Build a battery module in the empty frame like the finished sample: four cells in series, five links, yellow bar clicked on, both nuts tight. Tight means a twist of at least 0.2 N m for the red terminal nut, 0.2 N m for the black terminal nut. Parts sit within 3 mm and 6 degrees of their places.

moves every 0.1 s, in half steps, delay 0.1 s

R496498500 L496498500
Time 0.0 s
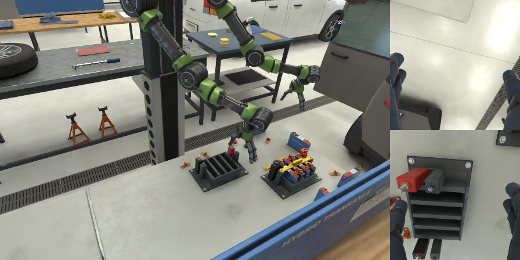C537 R560692469500600500561500421126t500425646i512574647m488574647e500609497 L660692584500600500439500579126t500575645i512426647m488426647e587617588

R502494494496500494500 L492498494499508497500
R512486481490502487500 L480496485499520493500
R526468459477504471500 L455496468499542491500
R537444433464508457500 L422494448499568493500
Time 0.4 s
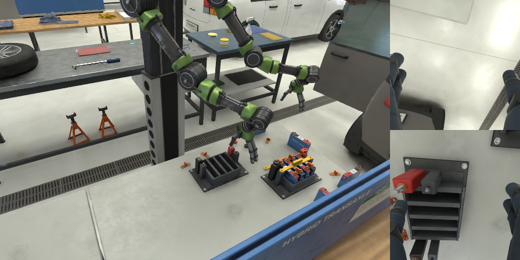C537 R563690466506600495560493420126t500425646i512574647m488574647e498612498 L658692582502600499447502584126t500575645i512426647m488426647e582621587

R520424415454512450500 L392494436501588498500
R487412406450518453500 L370494428503602503500
R445412408453522463500 L363494428504608506500
R411418413457526473500 L362496425505610504500
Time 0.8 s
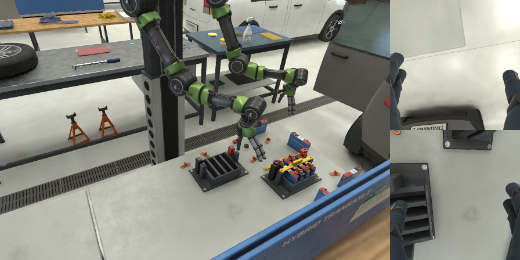C537 R564678451528591470548460422126t500425646i512574647m488574647e485622503 L640691571502600499495501600126t500575645i512426647m488426647e560632587

R388426421462528482500 L365496424503610503500
R375434426463528489500 L367498423502610501500
R366440431466528492500 L369500424500610500500
R363444434469528496500 L373506425500610500500
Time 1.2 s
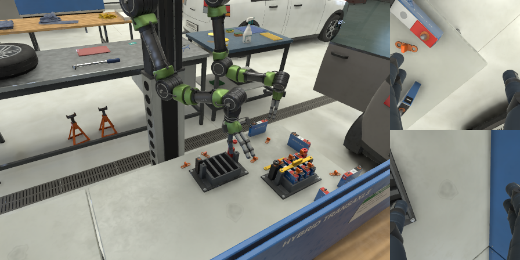C537 R546667438530580448532441426126t500425646i512574647m488574647e470630509 L619691559500600500553500585126t500575645i512426647m488426647e539637593

R359448437470528498500 L389512434500596500500
R359450439470528498500 L411514448498574499500
R357454443471526501500 L443512465497548501500
R356456444473526502500 L468508482497526501500
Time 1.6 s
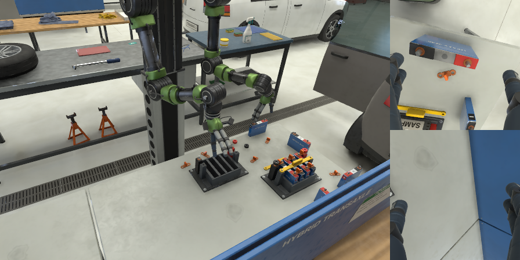C537 R524659427522571433521429433126t500425646i512574647m488574647e459634514 L604693549501600500585499553126t500575645i512426647m488426647e528637601

R356458446473526502500
R352460449475526503500
R350464455476526505500
R348466460478526506500
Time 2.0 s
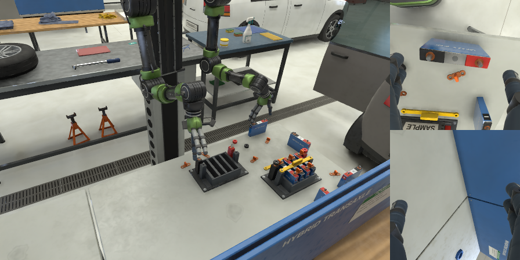C537 R500652418512561422513421440126t500425646i512574647m488574647e452636519 L602694548500600500587500548126t500575645i512426647m488426647e527637602

R346468464480528507500
R344470470482528508500
R342474473486526507500
R342474480488526508500
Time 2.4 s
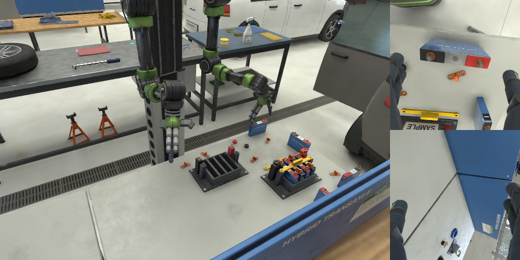C537 R476648412498553415507415447126t500425646i512574647m488574647e447637523 L602694548500600500587500549126t500575645i512426647m488426647e527637603

R341476486490526509500
R341476492492526508500
R341474497493526506500
R340474500494526504500
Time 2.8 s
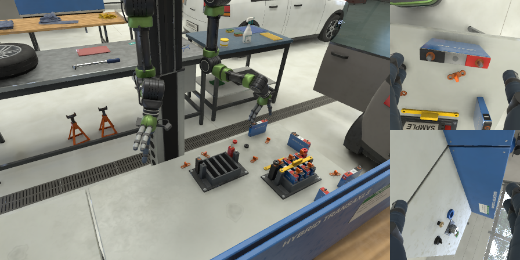C537 R450644410484549414504413450126t500425646i512574647m488574647e444637526 L602694548500600500587500549126t500575645i512426647m488426647e527637602

R342472506497524503500
R340470509497524501500
R340464514499524497500
R342460516498524495500
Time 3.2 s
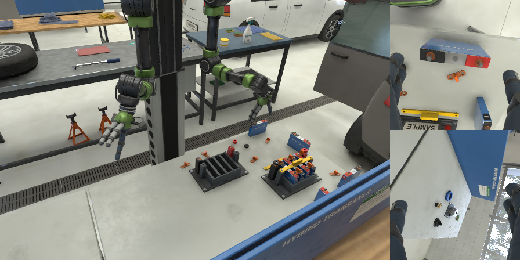C537 R425639410473547416498413452126t500425646i512574647m488574647e443637525 L602694548500600500587500549126t500575645i512426647m488426647e527637602

R345456518498522490500
R349452519497520486500
R369456513495516485500
R398464505494512489500
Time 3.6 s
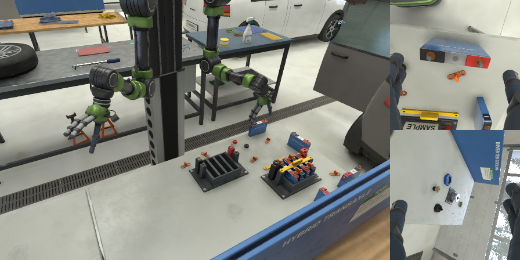C537 R401632413468548419487412454126t500425646i512574647m488574647e439636519 L602694548500600500587500549126t500575645i512426647m488426647e527637602

R434476498494508493500
hold
hold
R497496503
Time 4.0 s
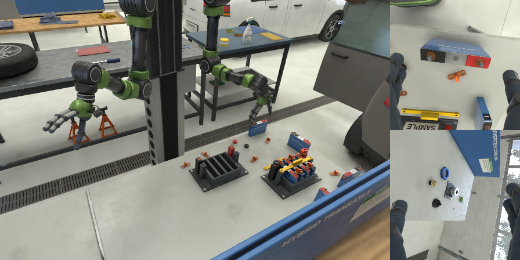C537 R393630412467547419482412456126t500425646i512574647m488574647e436636516 L602694548500600500587500549126t500575645i512426647m488426647e527637602

hold
hold
hold
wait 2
R500498504 L500498504
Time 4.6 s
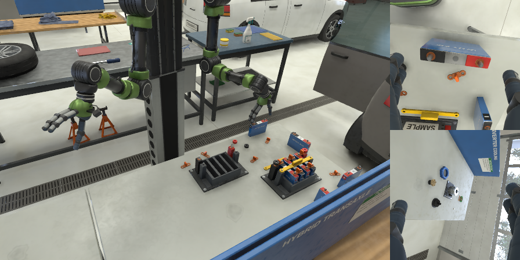C537 R393629412466547419482412456126t500425646i512574647m488574647e436636516 L602694548500600500587500549126t500575645i512426647m488426647e527637602

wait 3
L501514503
L502528501
L504546502
L504554502
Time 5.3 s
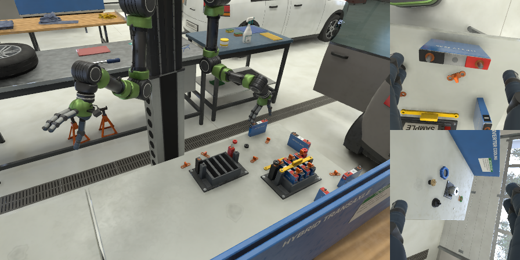C537 R393629412466547419482412456126t500425646i512574647m488574647e436636516 L603696548500600500587500549126t500575645i512426647m488426647e528637602

L502556501
L502550501500500500500
L499534502
hold
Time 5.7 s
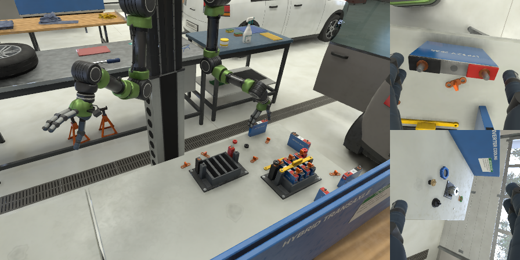C537 R393629412466547419482412456126t500425646i512574647m488574647e436636516 L603705548500600500587500549126t500575645i512426647m488426647e528637601

hold
Lt500496500i500504500m500504500
Lt500488500i500512500m500512500
Lt500488500i500512500m500512500
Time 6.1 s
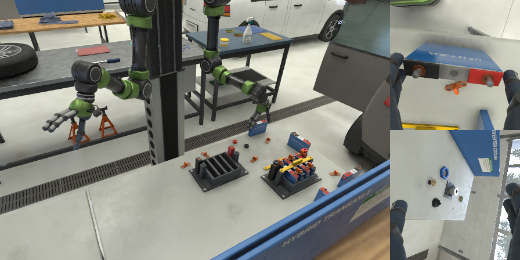C537 R393629412466547419482412456126t500425646i512574647m488574647e436636516 L603706548500600500587500549126t500573646i512429647m488429647e528637601

Lt500498501i500501501m500501501
Lt500493503i500506503m500502502
Lt500484504i500513504m500509503
L499500502t500480504i500517504m500514503
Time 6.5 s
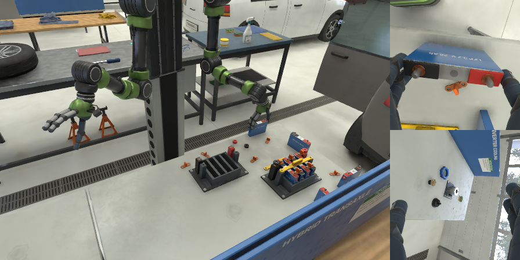C537 R393629412466547419482412456126t500425646i512574647m488574647e436636516 L603706548500600500587500549116t500566647i512432647m488436648e528637601

Li500519503m500512502
Lt500482502i500523503m500507500
Li500525504m500502500
Li500527504m500499499
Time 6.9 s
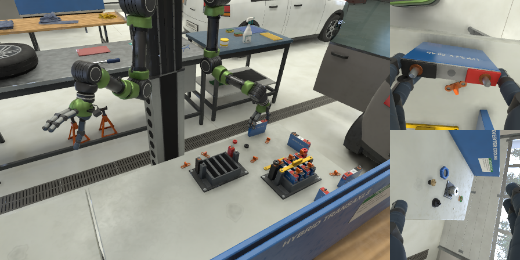C537 R393629412466547419482412456126t500425646i512574647m488574647e436636516 L603706548500600500587500549105t500561648i512430646m488448650e528637601

Li500529504
Li500528505
Li500527504
hold
L496492498500502500500
L489478489500506500500
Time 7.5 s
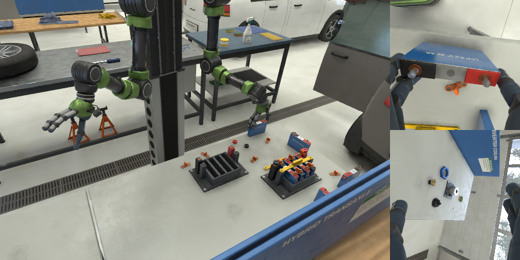C537 R393629412466547419482412456126t500425646i512574647m488574647e436636516 L603706548500600500587499549106t500561647i512430646m488447649e528637601

L475458472499516502500i500529504
L454432448499526502500
L433418427499538502500
L416418411500546500500i500527504
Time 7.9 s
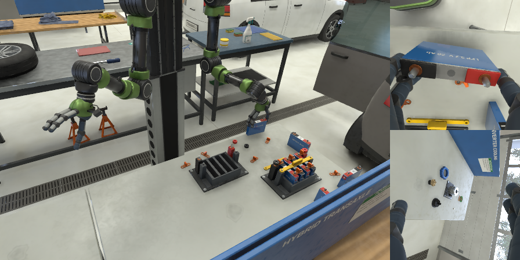C537 R393629412466547419482412456126t500425646i512574647m488574647e436636516 L597698541500600500593500538106t500562647i512430646m488447649e528637603

L407424401500550500500
L402432396499552502500
L402434392499554502500
L400436391499554502500
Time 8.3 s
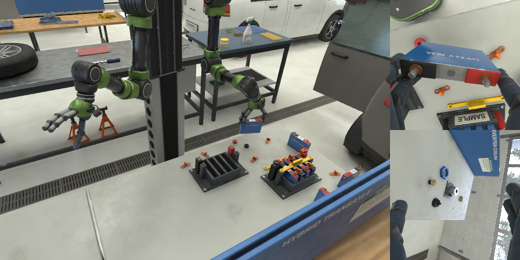C537 R393629412466547419482412456126t500425646i512574647m488574647e436636516 L582687525500600501599499511106t500561647i512430646m488447649e529637601

L400438391497554501500i500528504
L399438393499554502500
L400440391499556502500
L398440390499556502500
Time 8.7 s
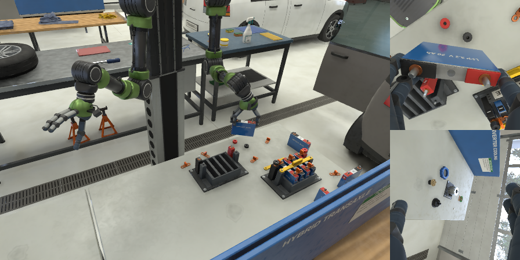C537 R393629412466547419482412456126t500425646i512574647m488574647e436636516 L567678507501600501598500481106t500562647i512430646m488447649e532637594

L398448390497556501500
L397460388497556501500
L395480387499556502500
L395500387499558502500
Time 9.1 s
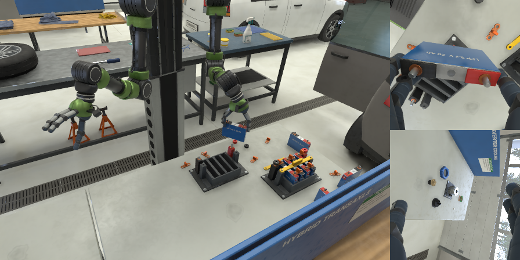C537 R393630412466547419482412456126t500425646i512574647m488574647e436636516 L551672489501600500588500452106t500562647i512430646m488447649e531636581

L395520389499556502500t500485502i500529504
L398536390497556501500
L403552395497554501500
L409566401497550501500
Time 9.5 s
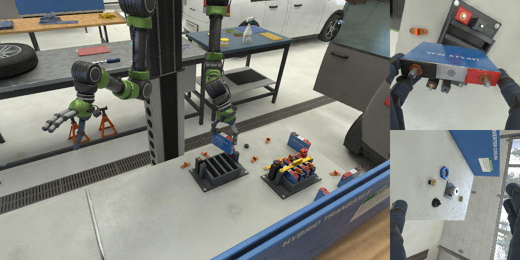C537 R393630412466547419482412456126t500425646i512574647m488574647e436636516 L535677471500600500569500428106t500562647i512430646m488447649e528632569

L424568418497542501500
L442560441497530501500i500530504
L465542464497520501500
L483524484
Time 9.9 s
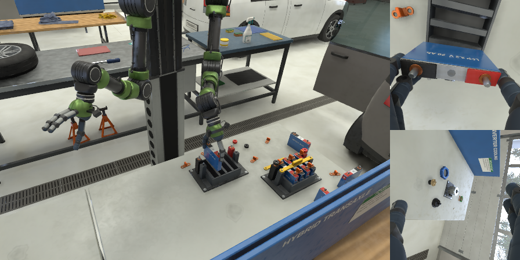C537 R392630412466547419482412456126t500425646i512574647m488574647e436636516 L524687459500600500554500416106t500562647i512431646m488447649e525629560

hold
hold
hold
hold
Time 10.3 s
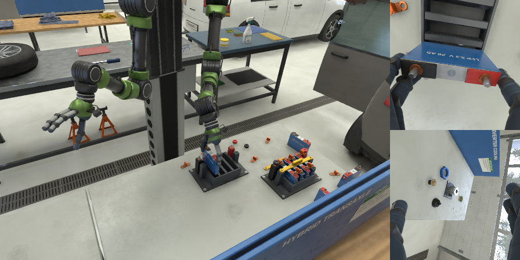C537 R393629412466547419482412456126t500425646i512574647m488574647e436636516 L523689458500600499552499414106t500562647i512431646m488447649e525628560

hold
hold
L501494503
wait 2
L501504503499500502500
L500514504
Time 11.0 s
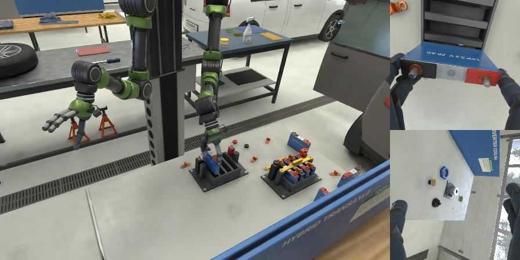C537 R393630412466547419482412456126t500425646i512574647m488574647e436636516 L523689458500600499552499414106t500562647i512431646m488447649e525628560

L500524504t500485502i500531505
L500530504
L500540504
L501550503
